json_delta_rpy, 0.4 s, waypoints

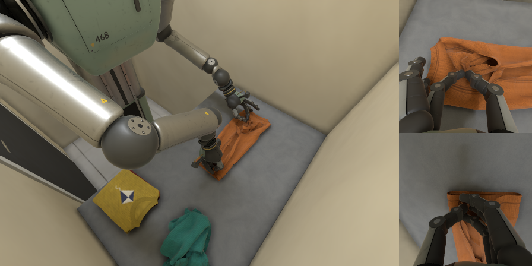R 429 56 32, 25 0 -97, -97 0 -25, 0, tips 0 -4 144, 23 -2 144, 0 13 148, -23 -2 144. L 380 361 43, 72 0 -70, 0 -100 0, 0, tips 0 8 146, 23 -81 144, 0 -8 148, -23 -80 145. Base. Camera 613 -236 785, -39 42 -82, 75 66 -2

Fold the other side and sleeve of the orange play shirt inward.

{"right": {"position": {"x": -1.5, "y": -0.2, "z": -1.1}, "rotation": {"roll": -0.2, "pitch": 6.8, "yaw": 0.4}, "thumb": {"thumb_x": 0.0, "thumb_y": 12.4, "thumb_z": -6.3}, "index": {"index_x": 0.0, "index_y": -0.5, "index_z": -0.2}, "middle": {"middle_x": 0.0, "middle_y": -13.6, "middle_z": -5.1}, "ring": {"ring_x": 0.0, "ring_y": -1.7, "ring_z": -0.8}}, "left": {"position": {"x": -9.6, "y": -0.4, "z": -2.4}, "rotation": {"roll": -0.2, "pitch": 3.2, "yaw": 0.0}, "thumb": {"thumb_x": 0.0, "thumb_y": -8.1, "thumb_z": -3.4}, "index": {"index_x": 0.0, "index_y": 0.4, "index_z": 0.2}, "middle": {"middle_x": 0.0, "middle_y": 12.9, "middle_z": -5.5}, "ring": {"ring_x": 0.0, "ring_y": 0.7, "ring_z": 0.5}}, "base": {"forward": 0.2, "left": 0.0, "turn_left": 0.0}}
